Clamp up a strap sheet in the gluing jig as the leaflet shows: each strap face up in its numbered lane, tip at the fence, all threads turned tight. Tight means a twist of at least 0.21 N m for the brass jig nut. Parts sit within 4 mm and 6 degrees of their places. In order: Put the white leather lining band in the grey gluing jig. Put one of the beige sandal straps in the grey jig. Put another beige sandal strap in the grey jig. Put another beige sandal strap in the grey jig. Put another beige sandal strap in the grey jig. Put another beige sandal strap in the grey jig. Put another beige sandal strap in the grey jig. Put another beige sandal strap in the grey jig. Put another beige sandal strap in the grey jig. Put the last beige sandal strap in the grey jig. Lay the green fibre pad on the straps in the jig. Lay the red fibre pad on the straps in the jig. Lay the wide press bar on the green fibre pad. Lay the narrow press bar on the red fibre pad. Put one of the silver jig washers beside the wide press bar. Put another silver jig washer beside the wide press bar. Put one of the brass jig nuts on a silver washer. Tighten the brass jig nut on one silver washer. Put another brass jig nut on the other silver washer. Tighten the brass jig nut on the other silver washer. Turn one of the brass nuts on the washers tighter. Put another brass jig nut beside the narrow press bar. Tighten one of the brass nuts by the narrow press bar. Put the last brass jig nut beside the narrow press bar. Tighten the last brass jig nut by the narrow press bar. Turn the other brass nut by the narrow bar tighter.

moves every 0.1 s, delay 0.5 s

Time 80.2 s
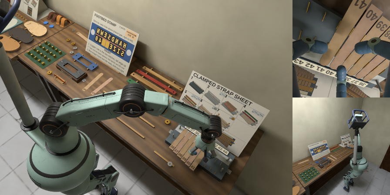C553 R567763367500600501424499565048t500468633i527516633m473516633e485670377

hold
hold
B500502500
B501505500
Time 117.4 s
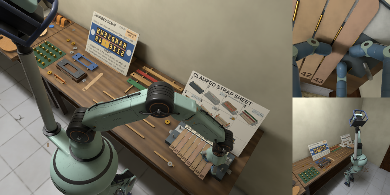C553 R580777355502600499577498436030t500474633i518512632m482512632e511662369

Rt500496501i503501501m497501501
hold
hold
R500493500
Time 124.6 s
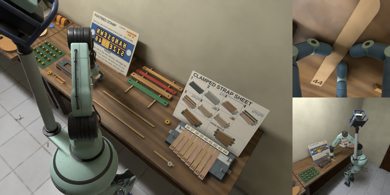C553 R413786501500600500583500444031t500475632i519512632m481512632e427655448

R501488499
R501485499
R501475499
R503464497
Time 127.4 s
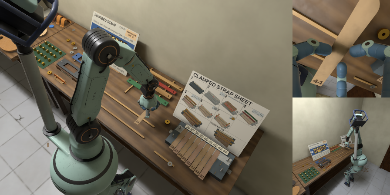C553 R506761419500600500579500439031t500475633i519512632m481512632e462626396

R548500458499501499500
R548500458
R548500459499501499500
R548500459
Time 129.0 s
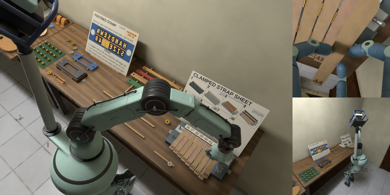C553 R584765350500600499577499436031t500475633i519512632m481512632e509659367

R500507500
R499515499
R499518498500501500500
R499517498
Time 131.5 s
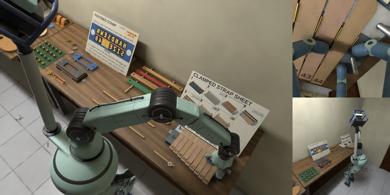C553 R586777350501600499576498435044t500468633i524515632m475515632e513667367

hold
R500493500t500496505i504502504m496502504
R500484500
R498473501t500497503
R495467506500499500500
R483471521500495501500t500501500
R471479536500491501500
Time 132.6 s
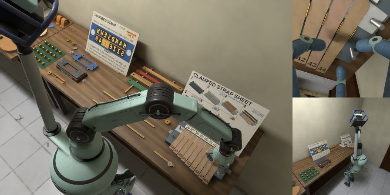C553 R584765353502600499577498436055t500464637i531517636m469517636e507657370

R462500547501480501500
R462500547500480501500
R462500548500481501500
R464501548500481501500
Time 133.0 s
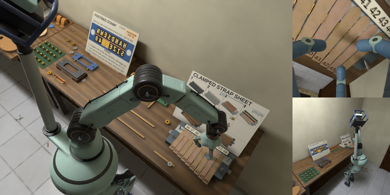C553 R568761372502600499589498454054t500465637i531517636m469517636e496644381

R465501549501480501500
R466500549501481501500
R467500550500481501500
R468500552500480501500
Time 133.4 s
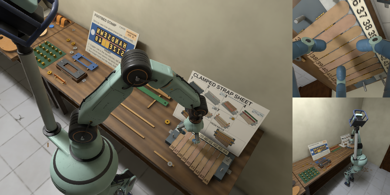C553 R551761392502600499598498483054t500465637i531517636m469517636e486637390

R470500553501481501500
R471500553501481501500
R472500553501481501500
R472500553501481501500
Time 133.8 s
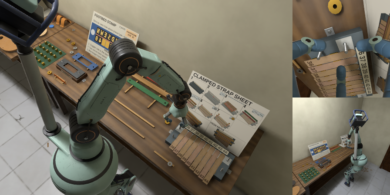C553 R536761414502600499599498512054t500465637i531517636m469517636e477634398

R472500554500480501500
R472500554500481501500
R472502554501482501500
R473506552501484501500
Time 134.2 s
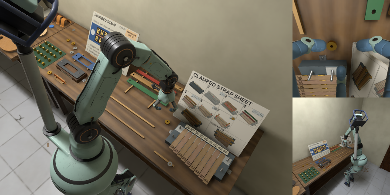C553 R522761437501600500591499541054t500465637i531517636m469517636e472634406

R477517545501488500500
R482527535501493500500
R490527520
R497523507
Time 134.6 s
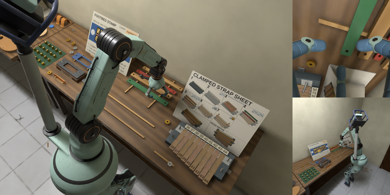C553 R510761460501600499576500565054t500465637i531517636m469517636e468637416

R500513500
hold
hold
hold
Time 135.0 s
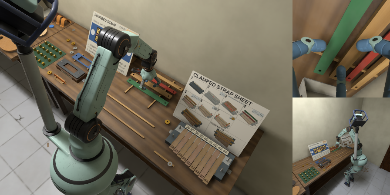C553 R500769478500600499564500577054t500465637i531517636m469517636e468645428

R502507499500499500500
R502514498
R501516499
R500513499
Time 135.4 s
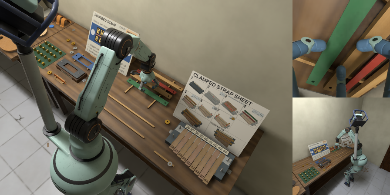C553 R500774479500600500564500576054t500465637i531517636m469517636e469646429

R500510500
R501508500
hold
Ri500501501m500501501
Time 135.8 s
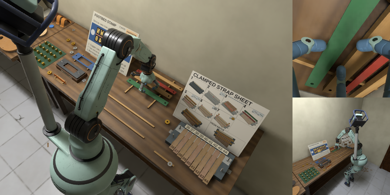C553 R501778478500600500564500577054t500465637i531517636m469517636e471649431

R500503500i500501501
Ri499502501
Rt500502497i495499496m504498496
R500504500t500505495i495498496
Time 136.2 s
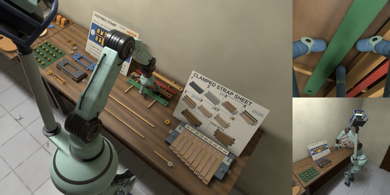C553 R501781478501600501564499577054t500465637i531517636m470517636e472650432

R501505500
R501504500i496498499m504499499
R500503501t500501500i495498500m505498500
Rt500498503i497499499m503499499
R500501500t500499503i498499498m502498498
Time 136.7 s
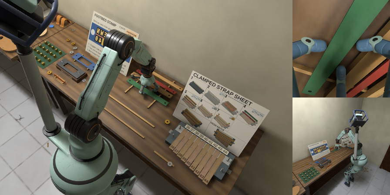C553 R501782478501600501564499577049t500467635i528516634m472516634e472650432

Rt500501501i496498498m504497498
Rt500503498
hold
Ri499498500
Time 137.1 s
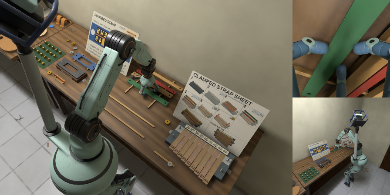C553 R501783478500600500564500577043t500468633i525514633m476515633e472651432

Rm501498499
hold
hold
R500496500
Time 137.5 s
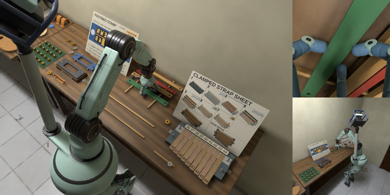C553 R501783478500600500564500577040t500468634i522514631m478514632e472651432

R500491500
R500489500
R500488500
R500486500
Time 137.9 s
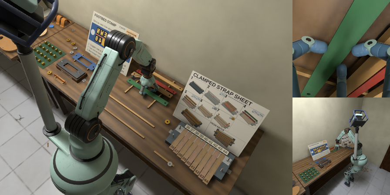C553 R501783478500600500564500577040t500468634i522514631m478514632e472651432

R500480499
R502469496
R505459490
R514464474
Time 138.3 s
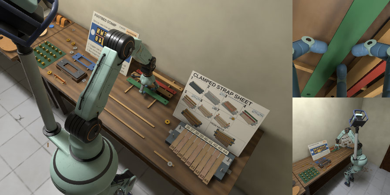C553 R501779478500600500564500577040t500468634i522514632m478514632e471649430

R522476458
R527487449
R528495447i500497499m501497499
R529499446
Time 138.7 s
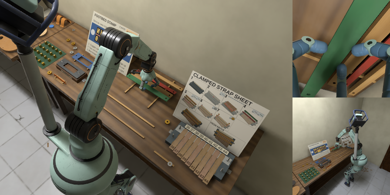C553 R502765476500600500564499577040t500468634i522514632m478514632e467641424

R529500447i499498500m501498500
R530501447
R532501447
R534500448
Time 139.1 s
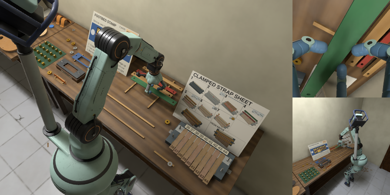C553 R513758455500600501564499577040t500468634i522514632m478514632e468634411

R535500449
R537500451
R539501452
R540501453498501499500
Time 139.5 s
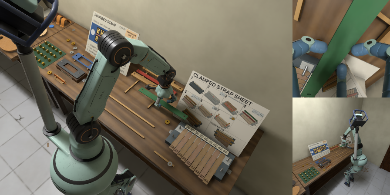C553 R526758432500600501564499577040t500468634i522514632m478514632e473633402

R541500455
R542500455
R541502455
R539505456
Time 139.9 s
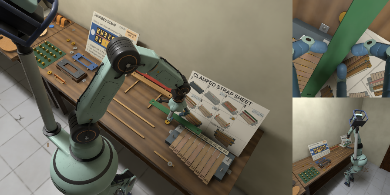C553 R542758410499600502564499577040t500468634i522514632m478514632e481635395

R535508461
R523513475
R511516489
R503511497
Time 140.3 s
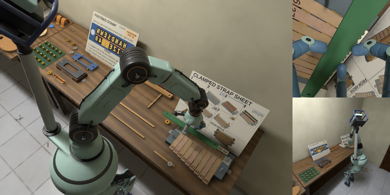C553 R560759391500600501564500576040t500468634i522514632m478514632e492641387

hold
hold
hold
hold
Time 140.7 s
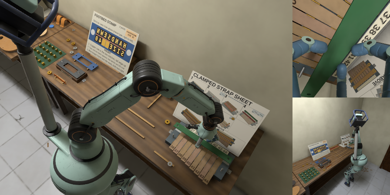C553 R570764379500600500564500576040t500468634i522514632m478514632e500648382

hold
hold
R505500506502500499500
R509500512505500497500
R510501513506500497500
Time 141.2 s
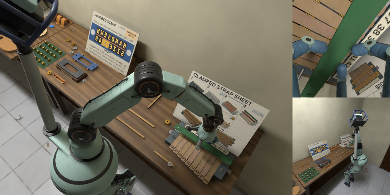C553 R570765379500600500564500576040t500468634i522514632m478514632e501649382

R509502511505500497500
R505504506
R502506502501500499500
R500507501
R500508500
